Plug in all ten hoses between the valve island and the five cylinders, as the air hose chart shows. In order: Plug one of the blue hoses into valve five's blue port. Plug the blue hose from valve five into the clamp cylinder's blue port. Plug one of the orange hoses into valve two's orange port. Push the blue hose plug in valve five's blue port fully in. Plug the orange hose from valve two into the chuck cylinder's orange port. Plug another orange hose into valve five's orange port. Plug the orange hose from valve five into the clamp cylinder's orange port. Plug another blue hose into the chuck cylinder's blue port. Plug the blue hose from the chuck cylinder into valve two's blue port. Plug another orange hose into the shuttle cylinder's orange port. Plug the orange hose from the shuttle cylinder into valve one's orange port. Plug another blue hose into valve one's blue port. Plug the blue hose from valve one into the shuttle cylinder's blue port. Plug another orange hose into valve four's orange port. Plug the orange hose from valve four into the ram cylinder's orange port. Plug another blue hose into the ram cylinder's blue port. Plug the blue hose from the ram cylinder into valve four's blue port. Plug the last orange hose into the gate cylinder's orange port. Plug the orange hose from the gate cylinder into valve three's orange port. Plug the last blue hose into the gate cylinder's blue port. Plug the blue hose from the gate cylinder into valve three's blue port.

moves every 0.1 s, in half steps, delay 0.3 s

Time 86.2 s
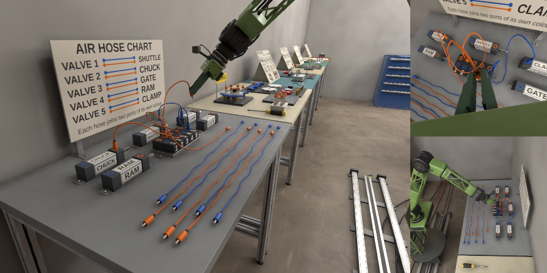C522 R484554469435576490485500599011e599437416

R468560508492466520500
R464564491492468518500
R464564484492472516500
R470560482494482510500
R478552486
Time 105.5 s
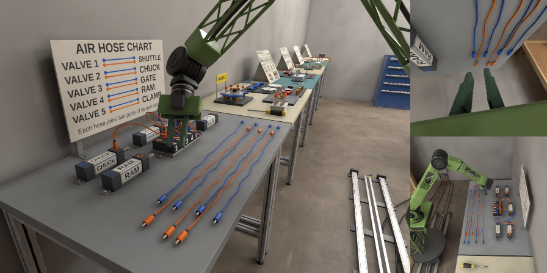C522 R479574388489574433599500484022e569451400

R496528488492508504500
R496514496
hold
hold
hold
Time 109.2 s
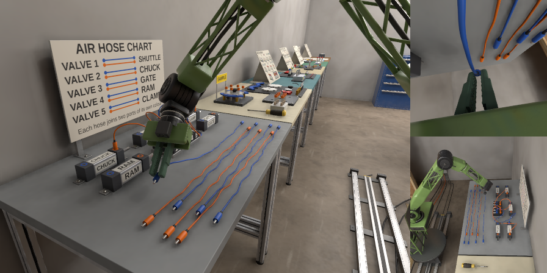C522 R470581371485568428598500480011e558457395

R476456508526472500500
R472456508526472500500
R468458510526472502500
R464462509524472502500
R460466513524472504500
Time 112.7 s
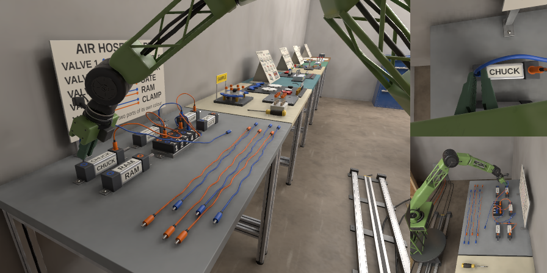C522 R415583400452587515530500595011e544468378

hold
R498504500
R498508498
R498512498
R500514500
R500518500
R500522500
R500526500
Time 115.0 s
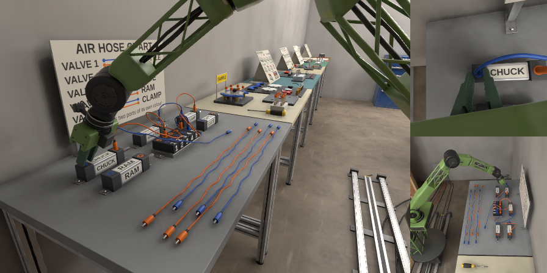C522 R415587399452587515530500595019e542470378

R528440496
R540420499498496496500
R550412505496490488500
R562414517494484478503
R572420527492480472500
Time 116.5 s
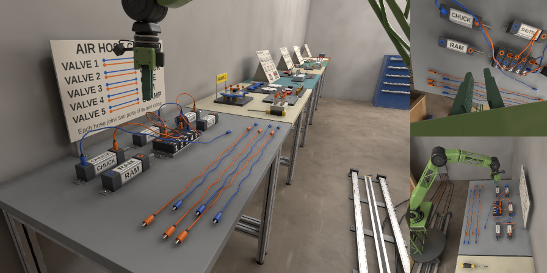C522 R463548425501600500490500599022e568449393

R581518583508476466500
R581522583508476468500
R579530585510478468500
R579534583512478470500
R575540579514476470500
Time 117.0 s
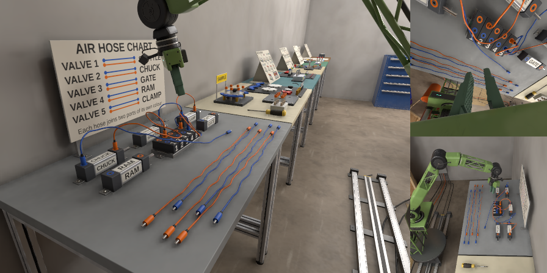C522 R484550446527596508469501595022e569451401

R573548579514476470500
R567556575516476470500
R565564571516478472500
R561570563518478472500
R555580557518476474500
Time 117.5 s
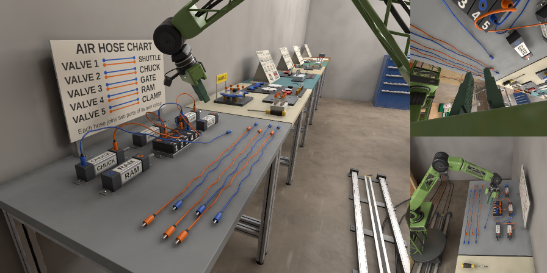C522 R504562467547584527450501587022e568454408

R541580545518478478500
R530566532516482482500
R518548518510488488500
R508528508506494494500
R504512504504496498500
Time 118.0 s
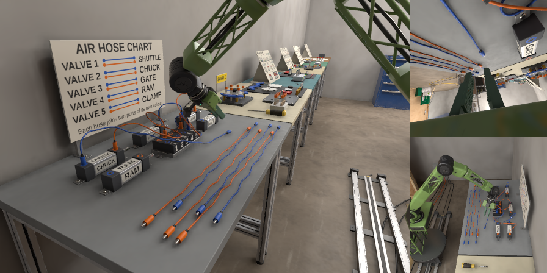C522 R516579479556569546436500577022e562460412

R500506502502498498500
hold
hold
hold
R512510518504492494500
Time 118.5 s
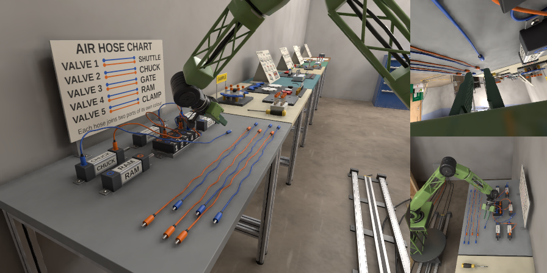C522 R518584481557564552432500574022e558463413

R523520536510486488500
R531532546514482486500
R529536544516480486500
R524536534512486490500
R514534520508492494500
R508524508
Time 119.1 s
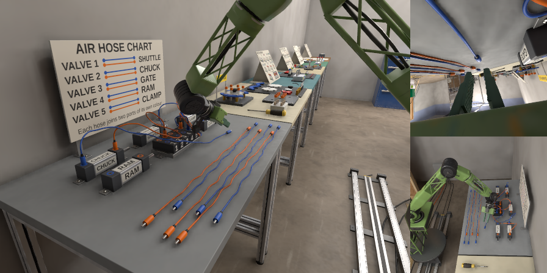C522 R523589488555556562425501566022e556467417

R502518502
R500512500
hold
R500502500
R500500500500500500478
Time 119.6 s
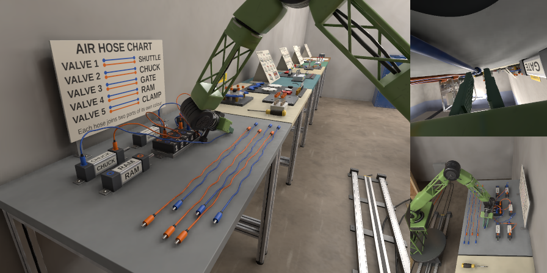C522 R526596492554550568422500562022e553471419

hold
hold
hold
hold
hold
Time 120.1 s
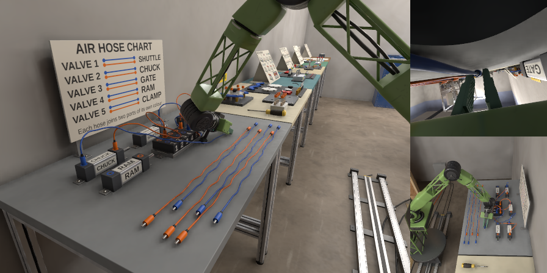C522 R526596492554550568422500562013e553471419

hold
hold
R498480500496502504500
R496456496492504508500
R492432488484508516500
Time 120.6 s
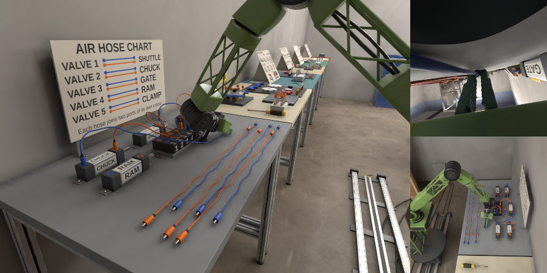C522 R526596492554550568422500562011e553471419

R484422480476512520500
R474416474472514524500
R466422468472514526500
R461428459474514528500
R457430453474514528500
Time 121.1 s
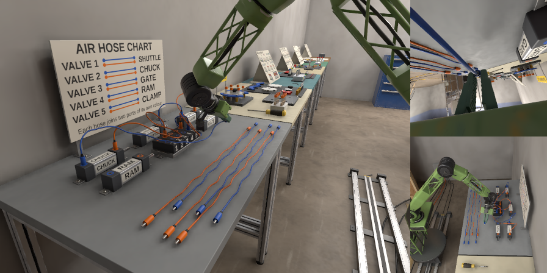C522 R522579488550567554427500568011e566458416

R451436449474514528500
R447442447474514528500
R443448443476516530500
R439452441476516532500
R435458441476514532500
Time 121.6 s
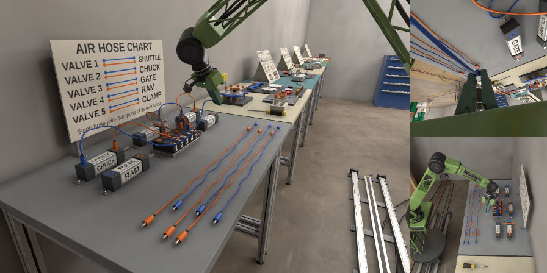C522 R512563477538587532435500576011e575450412

R435462439478514532500
R431470437480514532500
R429476435480514532500
R425486435480514534500
R425500439480514534500
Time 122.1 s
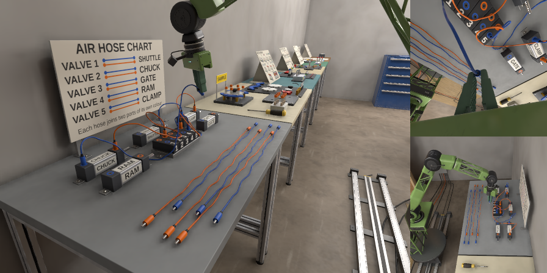C522 R495551462515598510446500584011e581445408

R431528449482514534500
R441558463482514536500
R458578483484514536500
R476586502485514536500
R488584510488514532500
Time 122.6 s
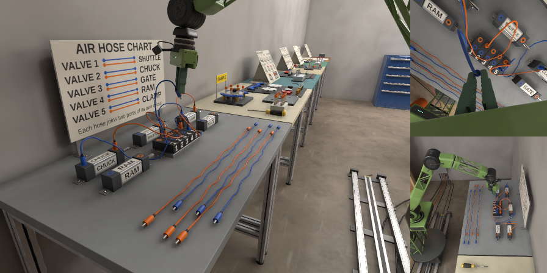C522 R475554445482598491458500591011e581444405

R496576510488512530500
R498570510492510524500
R498566508496508514500
R498554504
R500534502
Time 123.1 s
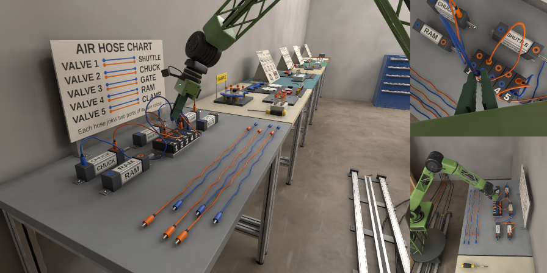C522 R471572447456589484467500594011e580446411

R500516500
R500504498
hold
hold
hold
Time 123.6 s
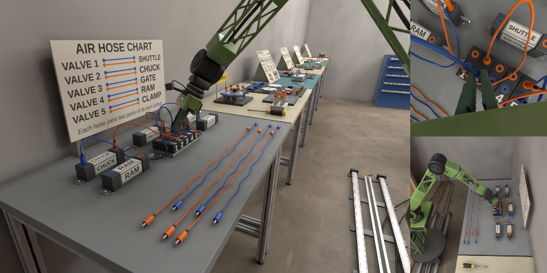C522 R470582447453587485470500595011e576450415

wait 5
R500508500
R500516500
R500518500
R500516500
R500518500
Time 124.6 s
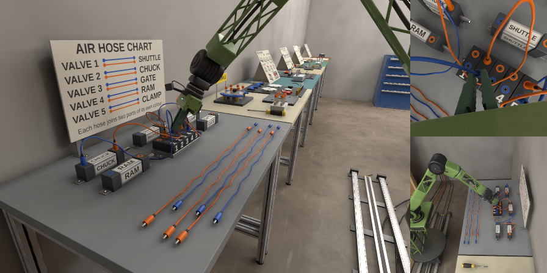C522 R470582447453587485470500595011e576450415

R500522500
R500524500
R498526500
R498526500
R498516500
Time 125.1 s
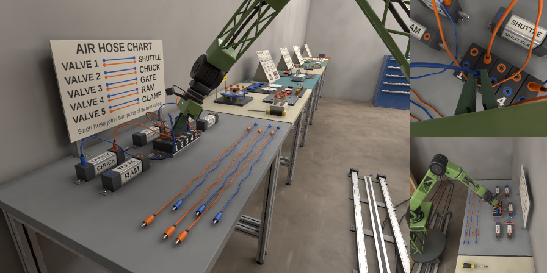C522 R470586447452586485470500595011e574452416

R500508500500500498500
R500500500
R500498500
hold
hold
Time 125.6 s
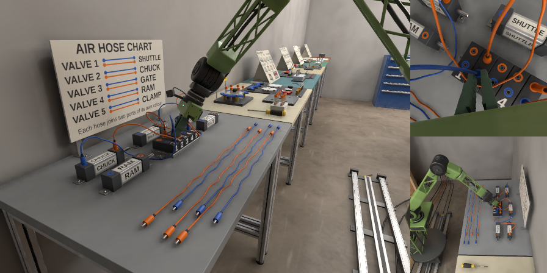C522 R470587447451586484470500595011e574452416

R500498500500500500510
R500498500500500500508
hold
hold
R504496502
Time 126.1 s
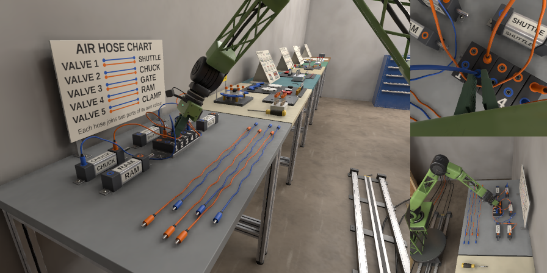C522 R470587447452586484470500595016e574452416

R508486504
R518466506
R526440508
R534426510502496492500
R538432513506490482500
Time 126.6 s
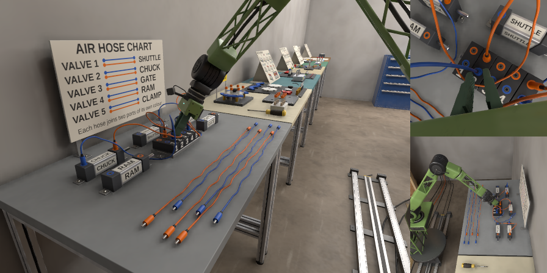C522 R471585448452586484470500595019e575452416

R540440517510488474503
R550438523512486470500
R556436527512486468500
R564442533514484466500
R569448537516484466500
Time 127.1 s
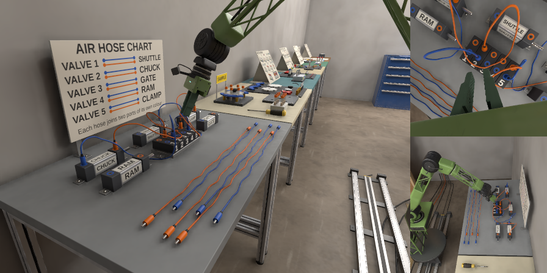C522 R481567451465593486463500593022e585444412

R575460541516484468500
R579472545518484468500
R579490549518484466500
R581500551520484468500
R579516553520484468500
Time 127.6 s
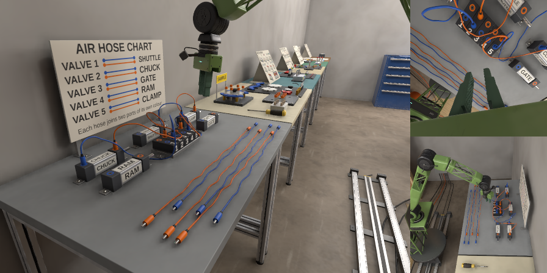C522 R501553462497600498449500586022e592439409

R577526551522484470500
R571538551522484470500
R569542549524484470500
R563552547524484470500
R559558545524484472500
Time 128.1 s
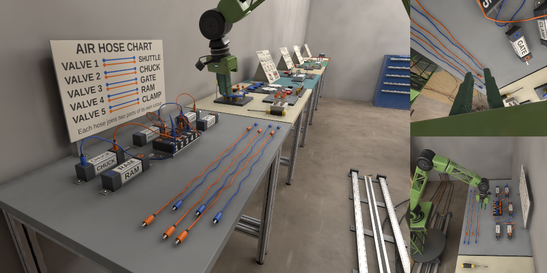C522 R522557475522596518437500578022e593439411

R555564545526484474500
R551566543526484474500
R543572539526484474500
R535574536526484476500
R526564526524486480500
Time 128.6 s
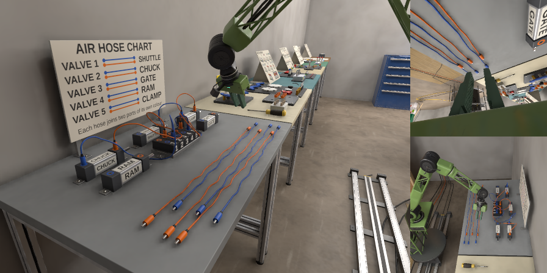C522 R538572487539582542427500568022e586444415

R516550518518488484500
R508532510512492490500
R504516506
R502506502
hold
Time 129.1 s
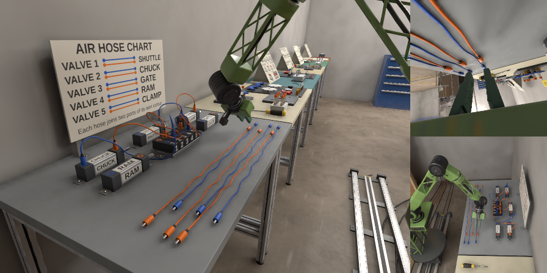C522 R544587494545566561420500560022e575453420

hold
hold
R508504514508494496495
R516508530514488490500
R519516538518484486500
R517520538520484488500
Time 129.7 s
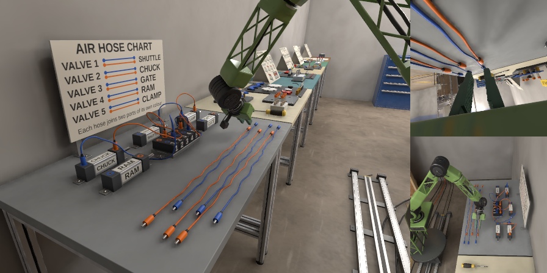C522 R544587495545564562419500559022e574453420

R512524528514488492500
R506524516508494496500
R504520506504498498500
R500518502
R496508504
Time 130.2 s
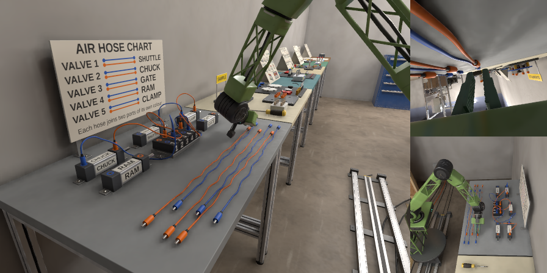C522 R548593503542550575413500549017e569460426

R490502506
R488502506
R488502506
R492504504
R496506502
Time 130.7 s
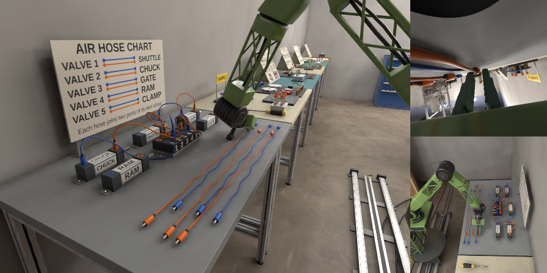C522 R547595505542550576413500549017e567462427

R500506500
R500504500
hold
R500500500500500500483
hold
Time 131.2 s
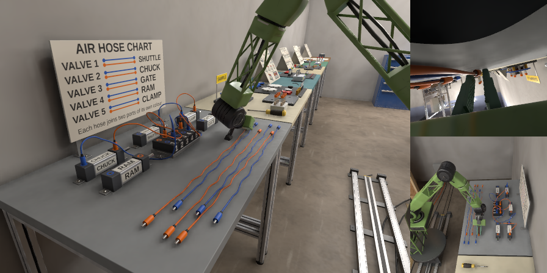C522 R546596505542550576413500549017e566463428

hold
hold
hold
hold
hold
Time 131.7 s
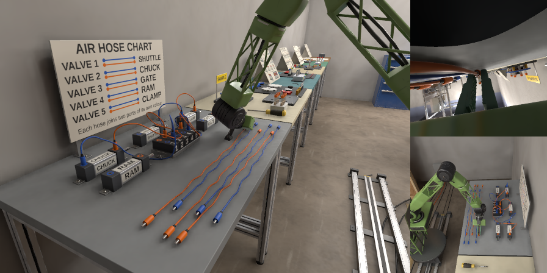C522 R546596505542550576413500549011e566463428

hold
R498478500498502500500
R496452498494506502500
R492424496488514508500
R484408494480522514500
R474402492478528518500
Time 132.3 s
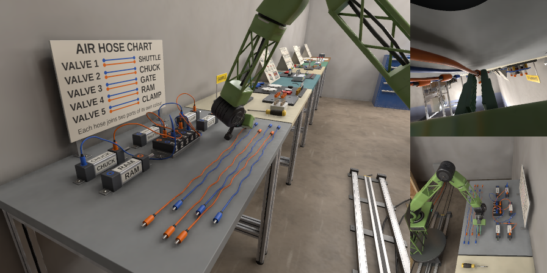C522 R545592505543551574414500550011e569460426

R466404490478528518500
R456410487478528518500
R450410485480528520500
R440416485482528522500
R434422483482526522500
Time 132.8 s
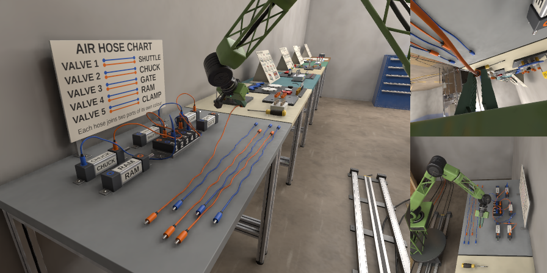C522 R539569503549568554426500567011e580450421

R430426481482526522500
R426428481484528524500
R420434481486528524500
R416440479486528524500
R410446477488528526500
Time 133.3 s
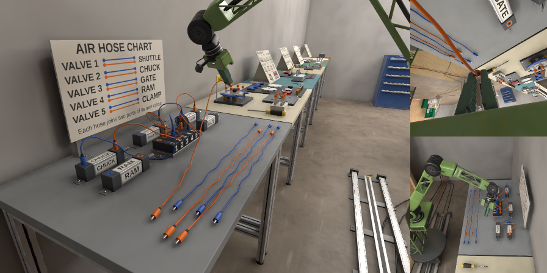C522 R522547498544585529445500583011e583448420

R408450477490528526500
R406452475490528526500
R402460477492528528500
R400470475494530528500
R398476473496530528500
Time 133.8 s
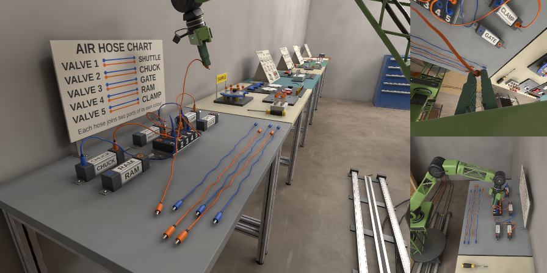C522 R499531492527596510467499595011e578452423

R394492475496528528500
R394504475498528530500
R402530475500528530500
R412556477502528530500
R434580485502528530500
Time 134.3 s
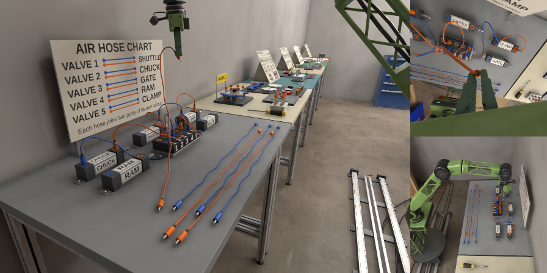C522 R469525484501600500495500600011e568460424

R456596491504530530500
R476604500506530530500
R486608502508528528500
R494610506508528528500
R498610506510528526500
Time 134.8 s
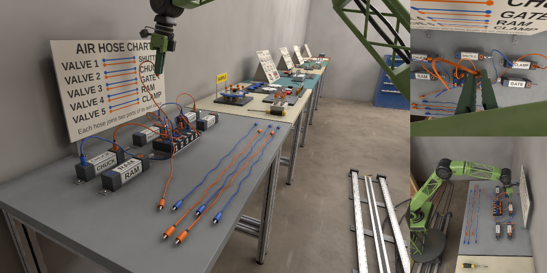C522 R454542481478597504519500598011e566460422

R500610508510526524500
R498608508510524522500
R498592508508514514500
R498570504
R498542502
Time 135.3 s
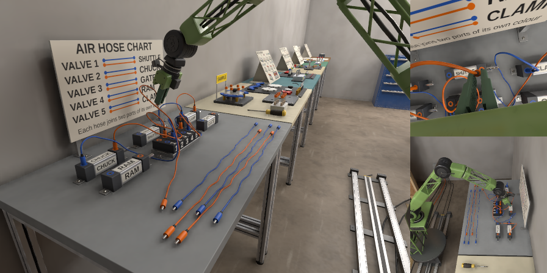C522 R452570483458589519542500591011e568458420

R498522500
R500506500
hold
hold
hold
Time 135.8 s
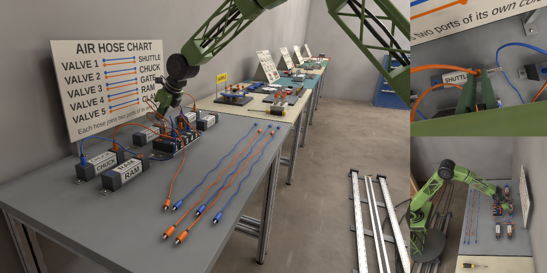C522 R451582483455586523545499589011e563463422

hold
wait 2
R500508500
R500514498
R500516498
R500514498
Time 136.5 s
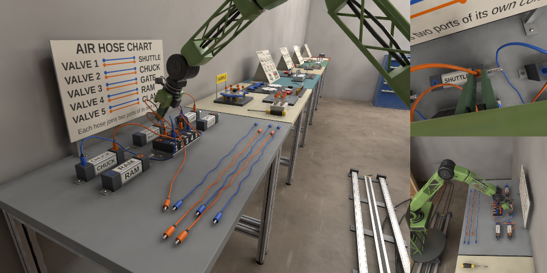C522 R451583484455586523545499589011e563463422

R500516500
R500522500
R500526500
R500526500
R500526500
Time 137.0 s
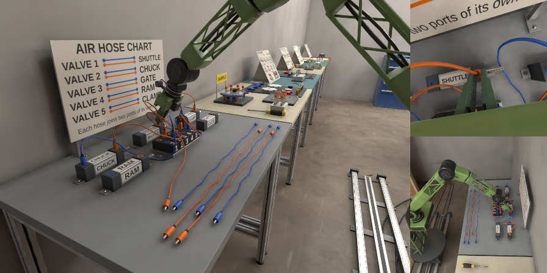C522 R451586483455586524545499589011e562465423

R500516500
R500508500
R502500500
hold
R502498500
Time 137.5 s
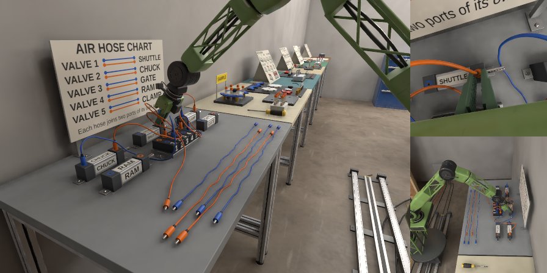C522 R451588483454586524545499589011e561465423

hold
hold
R500498500500502500510
R500498500500502500508
hold
hold
